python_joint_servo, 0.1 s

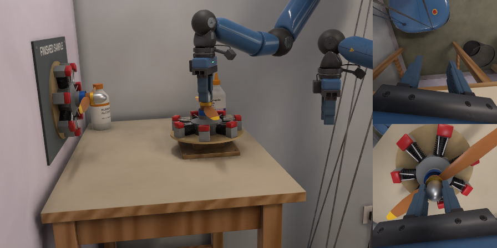R joints -27 35 75 0 -110 56, 573 32 170, 1 0 -100, 49 87 0, 30. L joints -31 -30 138 0 -108 14, 220 130 101, 0 0 -100, 30 95 0, 49. Torso joints 838. Base. Camera 765 1231 396, -10 -96 -25, -99 12 -4
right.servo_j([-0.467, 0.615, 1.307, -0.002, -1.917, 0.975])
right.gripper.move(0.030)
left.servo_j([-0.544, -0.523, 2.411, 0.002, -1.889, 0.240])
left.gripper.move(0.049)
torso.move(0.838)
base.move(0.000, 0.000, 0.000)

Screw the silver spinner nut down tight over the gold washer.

right.servo_j([-0.468, 0.617, 1.304, -0.004, -1.916, 1.499])
right.gripper.move(0.001)
left.servo_j([-0.543, -0.523, 2.411, 0.002, -1.889, 0.239])
